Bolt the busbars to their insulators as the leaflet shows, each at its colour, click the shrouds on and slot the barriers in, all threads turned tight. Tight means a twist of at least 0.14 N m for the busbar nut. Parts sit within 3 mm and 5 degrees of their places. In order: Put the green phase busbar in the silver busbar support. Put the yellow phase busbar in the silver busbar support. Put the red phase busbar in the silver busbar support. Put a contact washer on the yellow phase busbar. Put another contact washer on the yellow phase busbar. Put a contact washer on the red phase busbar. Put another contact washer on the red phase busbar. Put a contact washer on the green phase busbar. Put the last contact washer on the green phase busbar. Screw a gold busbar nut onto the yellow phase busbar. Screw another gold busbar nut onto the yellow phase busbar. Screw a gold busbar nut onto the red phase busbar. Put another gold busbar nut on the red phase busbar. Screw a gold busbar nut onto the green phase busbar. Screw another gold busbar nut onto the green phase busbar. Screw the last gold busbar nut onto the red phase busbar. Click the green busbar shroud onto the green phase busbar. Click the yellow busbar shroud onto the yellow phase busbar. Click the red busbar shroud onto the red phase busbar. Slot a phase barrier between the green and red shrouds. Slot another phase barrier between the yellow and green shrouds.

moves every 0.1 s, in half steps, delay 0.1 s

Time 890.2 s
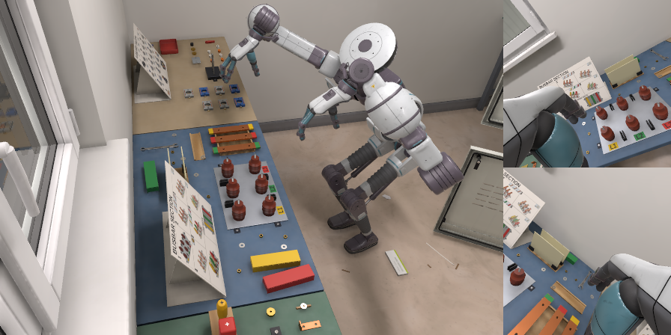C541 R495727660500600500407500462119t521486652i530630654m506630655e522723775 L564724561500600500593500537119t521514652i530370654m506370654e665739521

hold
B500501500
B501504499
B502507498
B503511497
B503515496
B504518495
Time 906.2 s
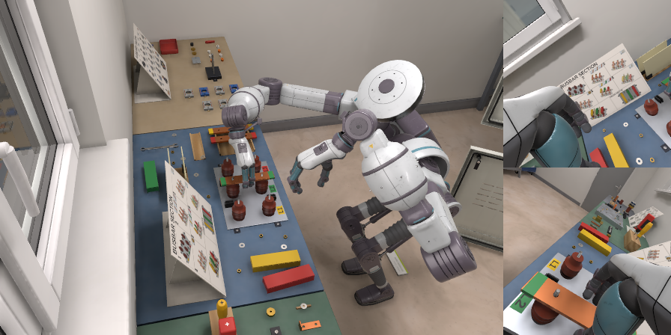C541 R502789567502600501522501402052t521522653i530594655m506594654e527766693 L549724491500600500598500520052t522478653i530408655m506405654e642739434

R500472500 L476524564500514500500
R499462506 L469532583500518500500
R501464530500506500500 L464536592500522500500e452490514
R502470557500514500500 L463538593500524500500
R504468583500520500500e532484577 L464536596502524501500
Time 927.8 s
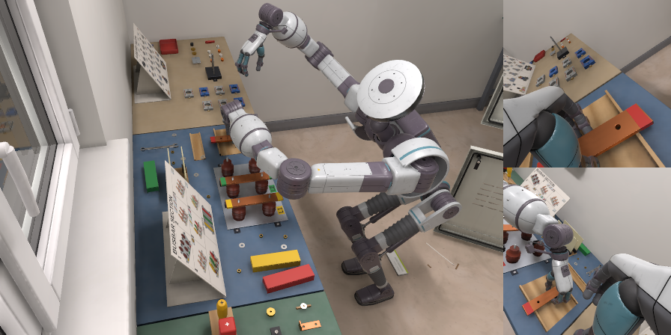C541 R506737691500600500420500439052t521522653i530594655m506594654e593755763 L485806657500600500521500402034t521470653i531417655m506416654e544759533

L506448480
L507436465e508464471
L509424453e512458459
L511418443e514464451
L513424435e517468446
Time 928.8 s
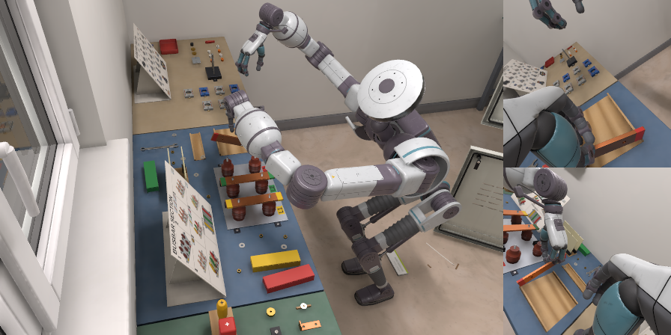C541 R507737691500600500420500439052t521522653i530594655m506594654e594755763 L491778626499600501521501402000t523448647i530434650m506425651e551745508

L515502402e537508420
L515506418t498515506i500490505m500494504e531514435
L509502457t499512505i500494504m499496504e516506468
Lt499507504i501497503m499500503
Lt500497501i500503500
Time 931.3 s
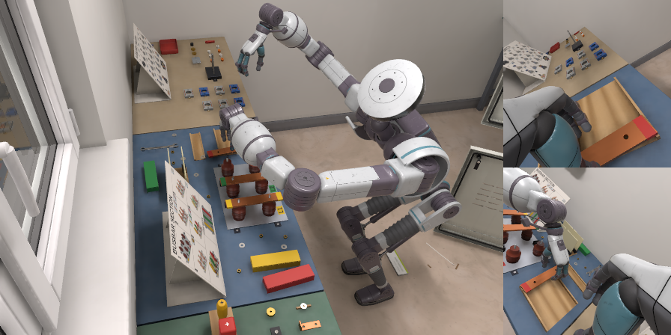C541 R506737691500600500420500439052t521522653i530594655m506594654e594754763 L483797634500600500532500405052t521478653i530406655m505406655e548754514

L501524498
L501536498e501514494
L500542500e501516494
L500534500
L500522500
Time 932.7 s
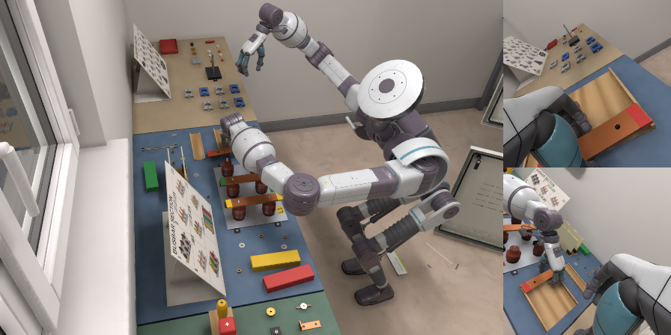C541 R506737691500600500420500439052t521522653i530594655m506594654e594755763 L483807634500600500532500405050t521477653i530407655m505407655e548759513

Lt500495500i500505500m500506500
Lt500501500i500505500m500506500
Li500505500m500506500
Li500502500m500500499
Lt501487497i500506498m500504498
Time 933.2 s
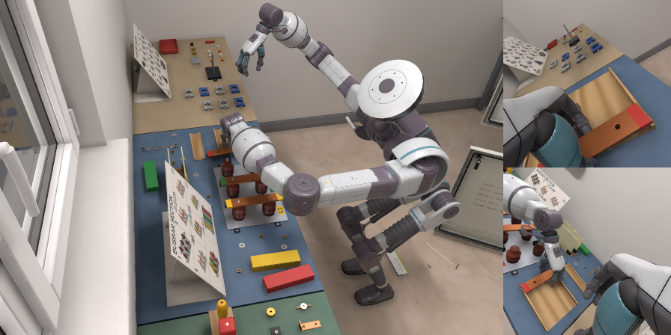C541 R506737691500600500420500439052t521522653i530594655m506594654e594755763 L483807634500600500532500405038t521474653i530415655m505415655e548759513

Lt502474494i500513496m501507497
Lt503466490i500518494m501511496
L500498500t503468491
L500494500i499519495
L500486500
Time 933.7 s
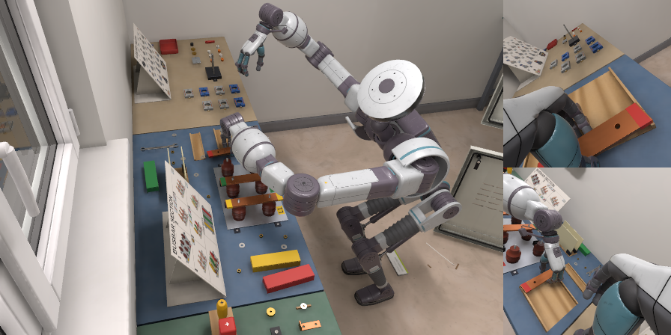C541 R506737691500600500420500439052t521522653i530594655m506594654e594755763 L483807634500600500532500405034t521470653i530416654m506415654e548759512

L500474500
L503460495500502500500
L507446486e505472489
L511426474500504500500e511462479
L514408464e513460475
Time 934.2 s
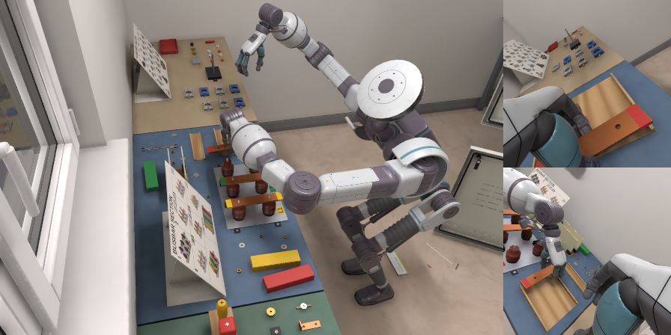C541 R506737691500600500420500439052t521522653i530594655m506594654e593755763 L484799632500600500530500405034t522470653i530416655m506415654e549755512

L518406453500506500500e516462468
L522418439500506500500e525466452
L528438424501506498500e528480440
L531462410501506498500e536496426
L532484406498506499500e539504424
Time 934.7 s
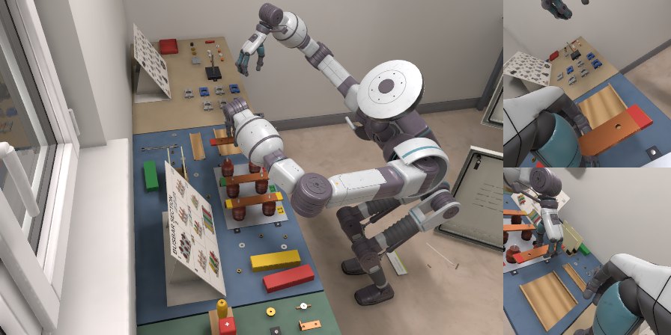C541 R506737691500600500420500439052t521522653i530594655m506594654e593755763 L489779616500600500525500403034t522470653i529416655m506415654e554747500

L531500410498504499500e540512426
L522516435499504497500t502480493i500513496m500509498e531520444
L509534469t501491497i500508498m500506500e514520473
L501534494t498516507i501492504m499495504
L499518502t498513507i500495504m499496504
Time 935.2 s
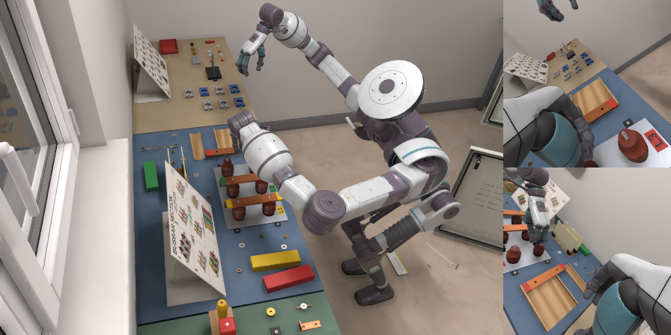C541 R506737691500600500420500439052t521522653i530594655m506594654e593755763 L495782599500600500522500403000t523445647i529431651m506429651e563750484

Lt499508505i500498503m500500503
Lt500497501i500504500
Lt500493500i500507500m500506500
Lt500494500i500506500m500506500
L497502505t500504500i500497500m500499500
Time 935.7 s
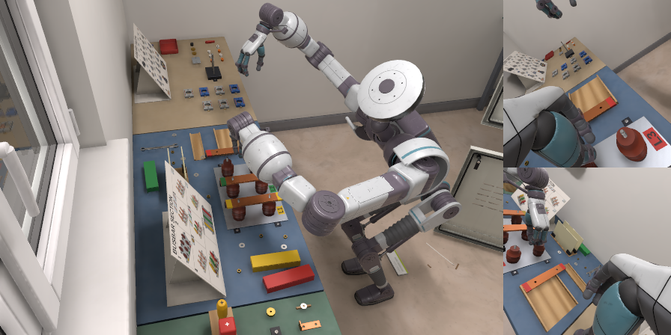C541 R506737691500600500420500439052t521522653i530594655m506594654e593755763 L495783599500600500522500403002t521452653i530431655m506429655e563751484

L494508517t500510500i500492500m500493500
L487516534499498502500t500512500i500488500m500489500
L478526556500496504500t500512500i500489500m500489500
L473532574499496506500t500511500i500489500m500489500e471498552
L469536583497496505500t500511500i500489500m500489500e468498562
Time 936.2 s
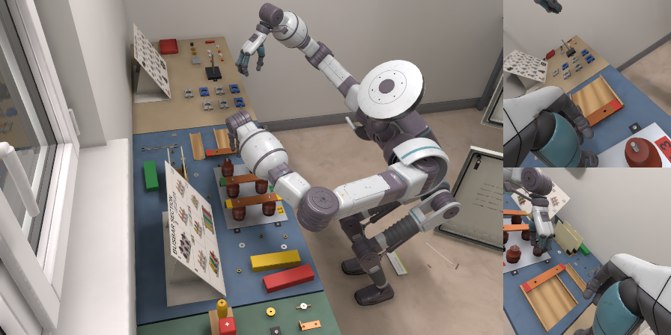C541 R506737691500600500420500439052t521522653i530594655m506594654e593755763 L491787608498600500524500403026t521465654i530419655m506419655e559752490

L469534586499494506500t500511500i500489500m500489500e468500567
L470538581499494506500t500509500i500491500m500492500e472504564
L471532573499496506500
L481526555500498504500
L487516534500498504500
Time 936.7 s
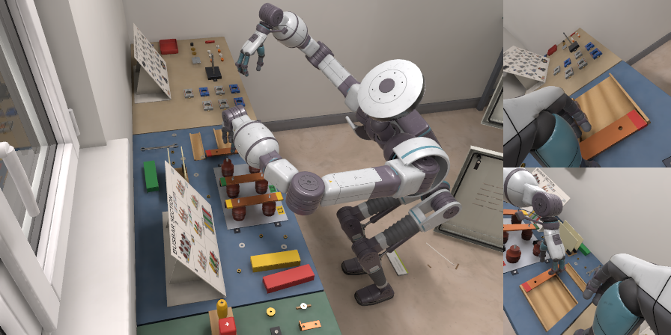C541 R506737691500600500420500439052t521522653i530594655m506594654e594754763 L484796630495600498528499404053t521478654i530405655m506405655e551752508

L493506514
L499500506
L499500502
hold
hold
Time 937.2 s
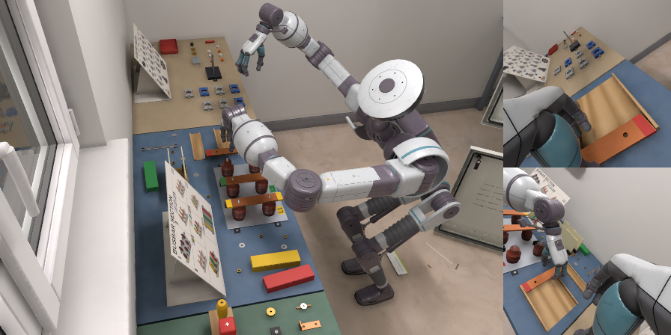C541 R506737691500600500420500439052t521522653i530594655m506594654e594754763 L482798633493600498529500404054t521479654i530405655m506405655e549753512

hold
L500512500
L499526502
L499540502e498516499
L499544502e499518497
L499538502e498518499
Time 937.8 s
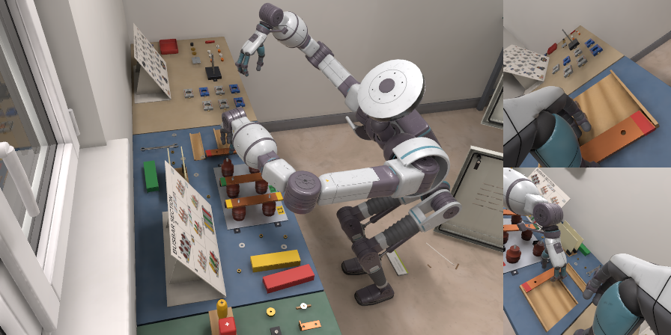C541 R506737691500600500420500439052t521522653i530594655m506594654e594755763 L482802633493600498529500404054t521479654i530405655m506405655e549756512

L500524500e502512496
L500510500
L500508500
hold
L500508500i501500500
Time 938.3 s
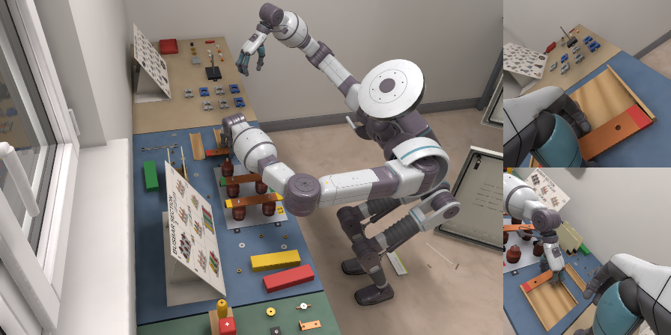C541 R507737691500600500420500439052t521522653i530594655m506594654e594754763 L482807633493600499529501404054t521479654i529405655m506405655e549758512

Li501500500
hold
Lt500497500i501502500m500503500
L500504500t500494500i500505500m500506500
L500500500
Lt500495500i500505500m500506500
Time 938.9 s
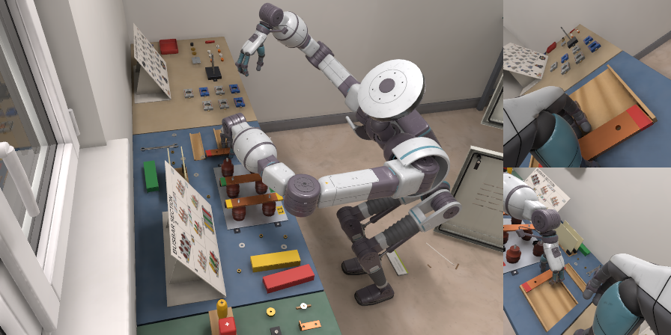C541 R506737691500600500420500439052t521522653i530594655m506594654e594754763 L482807633493600499529501404049t521476654i530405655m506408655e549758511

Lt500495500i500505500m500506500
Lt500500499i500505500m500506500
L500500500t500501500i500505500m500502500
Li500505500m500501499
Li500505500
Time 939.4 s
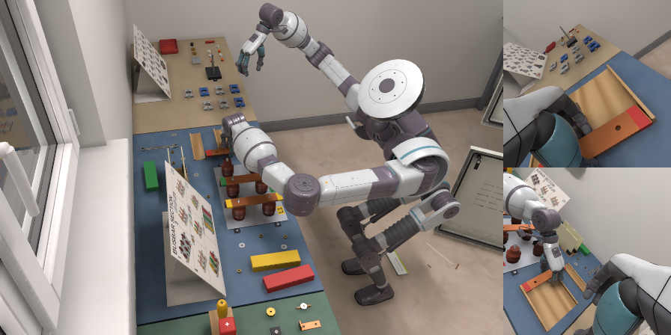C541 R506737691500600500420500439052t521522653i530594655m506594654e594754763 L482807634493600498529500404040t521474653i529413655m506415655e549758512

Li500505500
Lt501493499i500504499m500502499
Lt502481496i500511497m500506498
Lt503471492i500518494m500510497
Lt503468490i500520493m500511496
Li500521493m501512496
Li500521494
hold
L500498500
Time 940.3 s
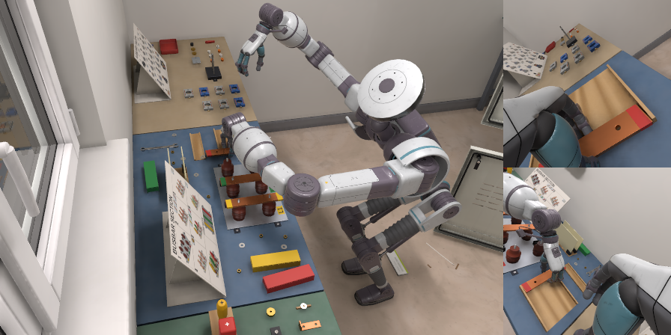C541 R506737691500600500420500439052t521522653i530594655m506594654e594754763 L482807633493600498529500404034t522470653i530417654m506416654e549758512

L498490499501500498500
L498482499503500495500
L498472499501500494500
L500468500501500494500
L500464500503500495500
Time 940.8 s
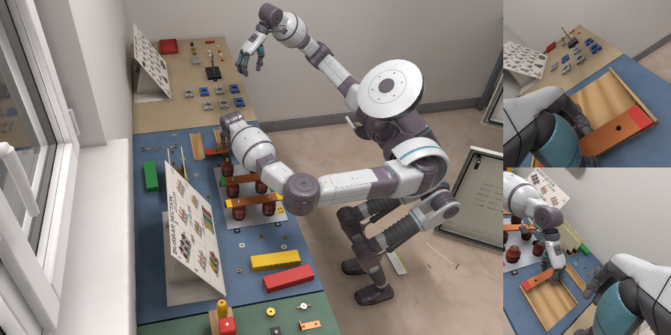C541 R506737691500600500420500439052t521522653i530594655m506594654e594754763 L482804633497600499529500404034t522470653i530416655m506416654e549758512

L500470500503500495500
L498480499
L500490500499500497500
hold
hold
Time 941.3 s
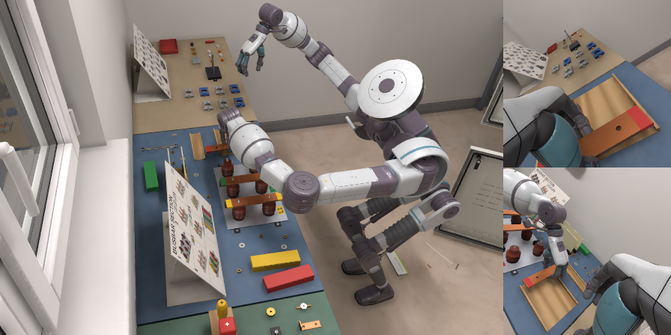C541 R506737691500600500420500439052t521522653i530594655m506594654e594754763 L481800633500600500529500404034t522470653i530416655m506416654e548757514

hold
hold
hold
L505478489e503488490
L509460478500502500500e509478478
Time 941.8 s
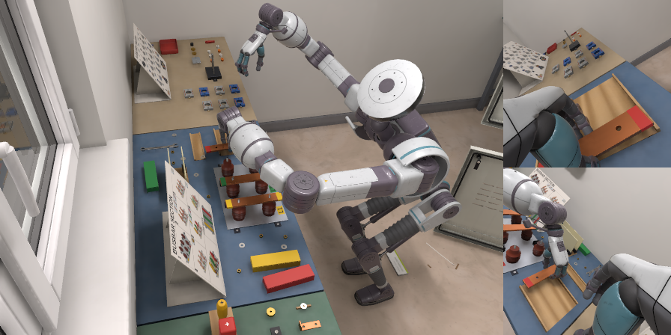C541 R506737691500600500420500439052t521522653i530594655m506594654e594754763 L482800633500600500529500404034t522470653i530416655m506416654e548757514

L513444466e513474471
L517436462501502498500e513474471
L518434460501504498500e516474468
L517438459e516474468
L518440455501502498500e518476464
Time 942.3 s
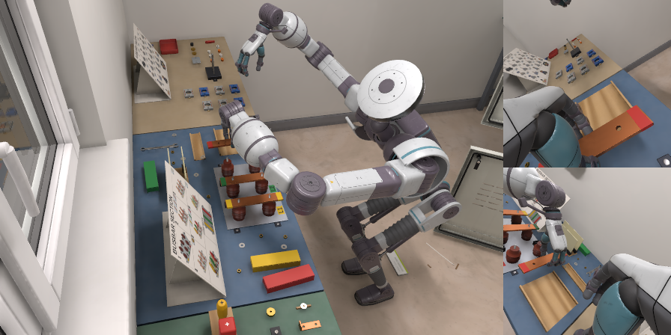C541 R506737691500600500420500439052t521522653i530594655m506594654e593755763 L485785623500600501526500404034t522470653i530417655m506416654e551751506

L522452448501502498500e517484462
L523464442501504498500e525490452
L528484438e528500445
L527502435498502499500e528508445
L525520439499502497500e527520447
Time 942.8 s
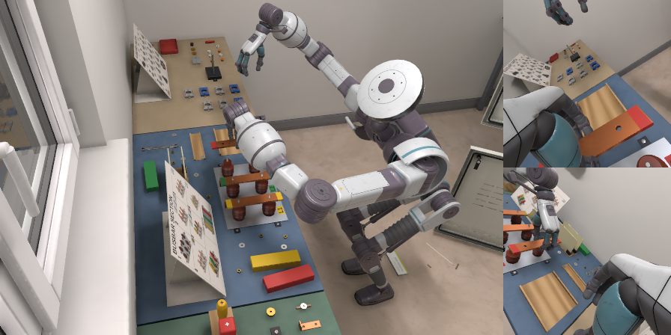C541 R506737691500600500420500439052t521522653i530594655m506594654e593755763 L491777608501600501524501403034t522470653i530417655m506416654e557748494

L519522454e521522459
L513518471499502497500e513516475
L506508488e509504487
L503500495e505496494
hold
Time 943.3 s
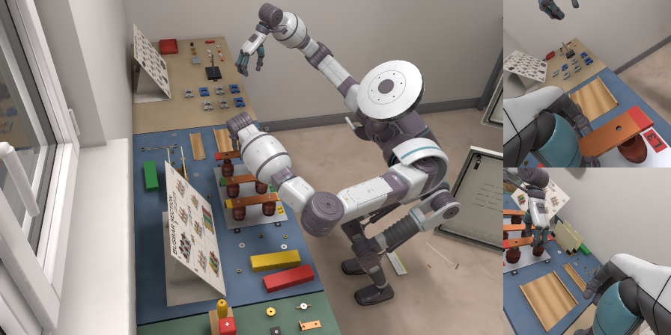C541 R506737691500600500420500439052t521522653i530594655m506594654e593755763 L495782599502600501523501403034t522470653i530417655m506416654e562752484

hold
hold
hold
hold
hold
L501494503
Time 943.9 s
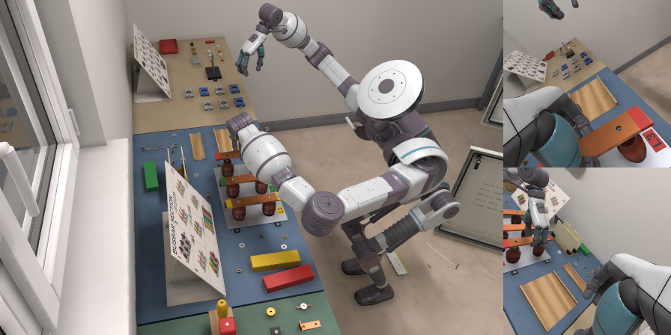C541 R506737691500600500420500439052t521522653i530594655m506594654e593755763 L495783599502600501523500403034t522470653i530417655m506416654e563752484

L501494503
hold
hold
hold
L503500499499500502500
L504504502
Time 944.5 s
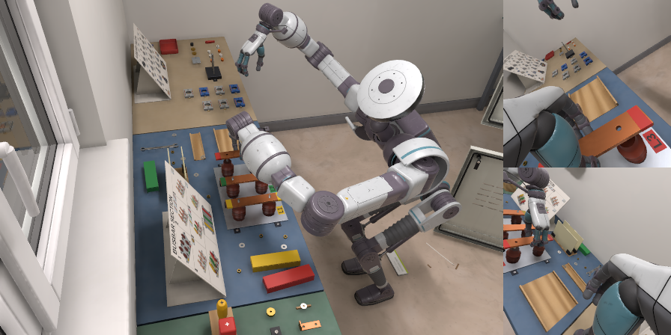C541 R506737691500600500420500439052t521522653i530594655m506594654e593755763 L495783599502600501523500403034t522470653i530417655m506416654e562752484

L502506501
L500504500
L501506498
L503504499
L502504501
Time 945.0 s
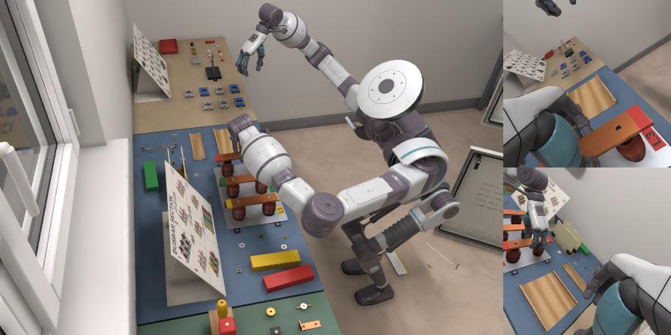C541 R506737691500600500420500439052t521522653i530594655m506594654e593755763 L495785599501600500523500403034t522470653i530417655m506416654e563753484

L500504500
L500506500
L500504500
L502504501
L502504501
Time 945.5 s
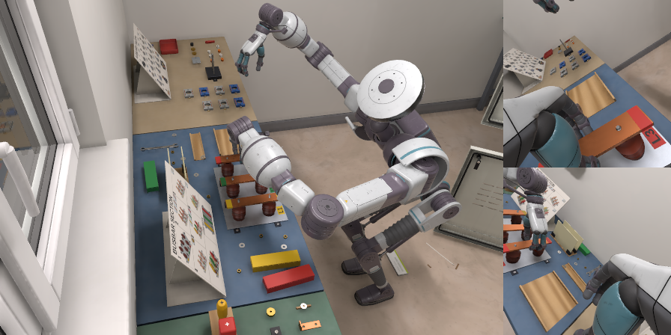C541 R506737691500600500420500439052t521522653i530594655m506594654e593755763 L495788599501600500523500403034t522470653i530417655m506416654e562755484

L502504501
L500504500
L500502500
hold
hold
L500496500
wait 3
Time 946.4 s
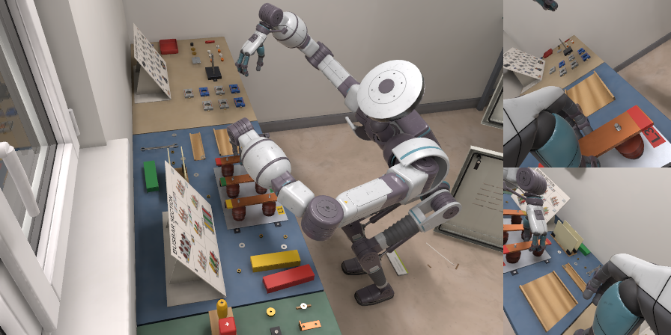C541 R506737691500600500420500439052t521522653i530594655m506594654e593755763 L495790599501600501523500403034t522471653i530417655m506416654e563756483

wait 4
L500500500t502474493i499518494m500511496
Lt501489498i499508498m500505499
Lt500501500i501500500m500499500
Li501499500
Lm500499500
Lt500500499i500499500m500499500
Lt500501500i500498500m500498500
Lt500505500i499493500m500494500
Lt500508500i499491500m500492500
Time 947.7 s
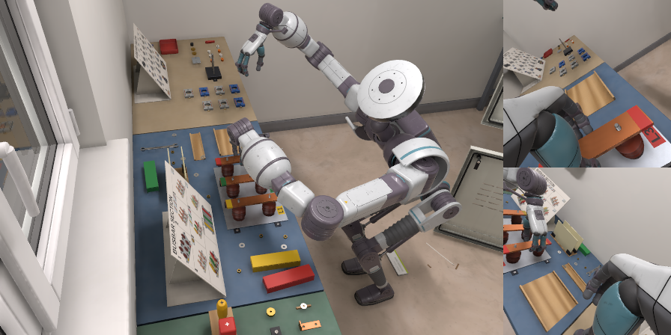C541 R506737691500600500420500439052t521522653i530594655m506594654e593755763 L495790599501600500523500403041t522474653i531413655m506413655e562756483

Lt500504500i499494500m500494500
hold
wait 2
L502494501
L502488501
L502472501
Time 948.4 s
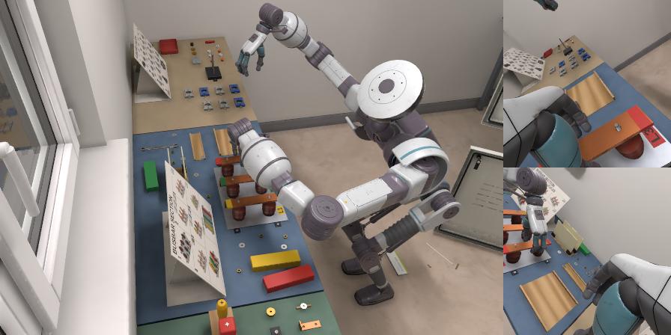C541 R506737691500600500420500439052t521522653i530594655m506594654e593755763 L495789599501600500523500403053t521479653i530406655m506406655e562756483

L500458500
L500454500
L500458500e499474506
L500472500
hold
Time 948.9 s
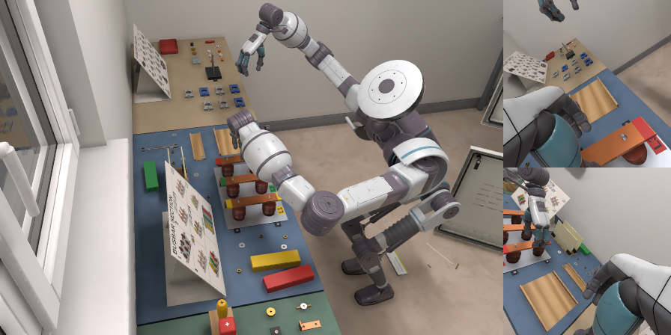C541 R506737691500600500420500439052t521522653i530594655m506594654e593755763 L496779599501600500523500403053t521479653i530406655m506406655e562751485

hold
hold
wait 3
L498502499
hold
hold
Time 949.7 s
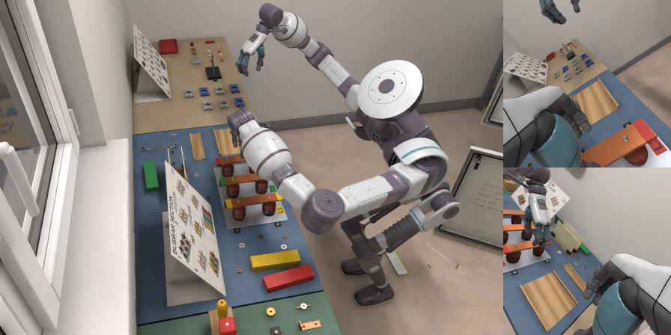C541 R506737691500600500420500439052t521522653i530594655m506594654e593755763 L495778599501600500523500403053t521479653i530406655m506406655e562750485

hold
Li500499500
Lt500506501i499492501m500510495
Lt500518502i496479502m500527479
Lt500527500i494475500m502537456
Lt500527498i494476496m502527450
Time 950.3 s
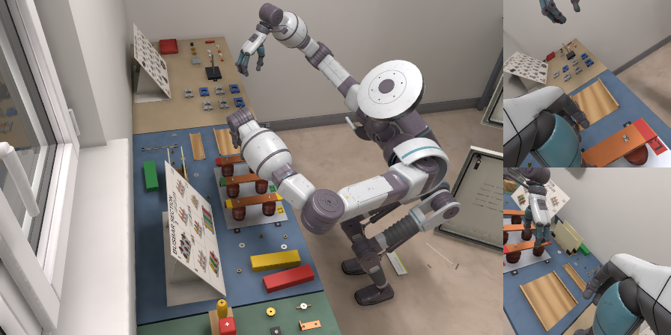C541 R506737691500600500420500439052t521522653i530594655m506594654e593755763 L495778599501600500523500403063t521492655i527389657m506427639e562750485

Li496486496m502510469
Lm501503487
Lm500500494
Lm500500495
Lt500501500
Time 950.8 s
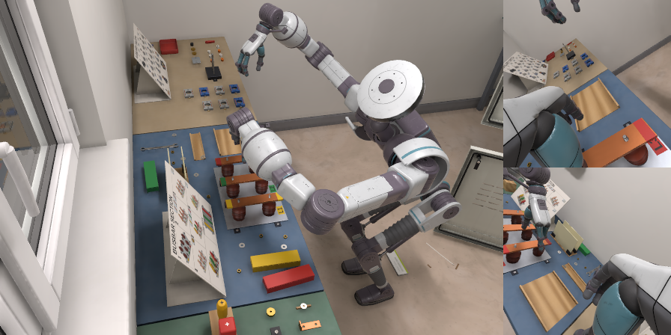C541 R506737691500600500420500439052t521522653i530594655m506594654e593755763 L495778599501600500523500403084t521513652i522371653m508446595e562750485

hold
hold
hold
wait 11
L501500480499496502500t500498501i499508502
L501500458501490503500t500495502i499512502
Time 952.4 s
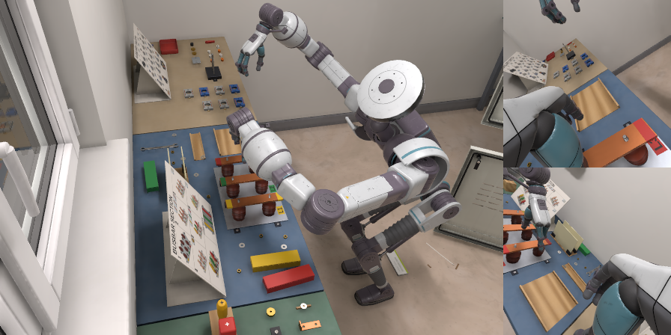C541 R506737691500600500420500439052t521522653i530594655m506594654e593755763 L495778599501600500523500403085t521514652i522371653m509446593e562750485

L504498430502480501500t500492501i500513501e540498444
L505498408502472501500t500490501i500511500e557490428
L505498399502468501500t500489501i500510500
L507500395500468500500t500492500i500510499
L505504395500466500500i501510493e570502430
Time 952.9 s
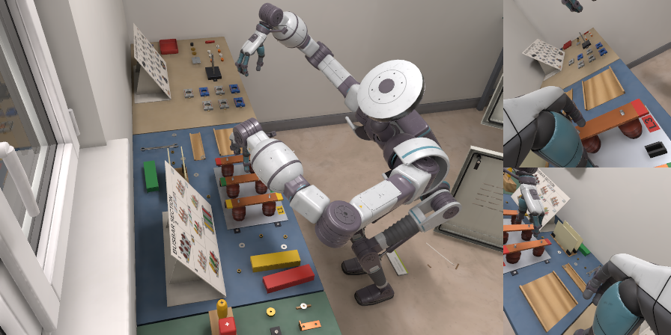C541 R506737691500600500420500439052t521522653i530594655m506594654e594755763 L496778580500600501542501409064t521502655i521390655m509446593e574750469

L502500395501466503500t500498498i502510488e571496436
L504500396499468502500t500495499i503509484e570494442
L507498395500468500500t500492500i502508488e570498446
L505500395500466500500t500491498i502508493e568504452
L502500395499466502500t501490492i501509498e568500456
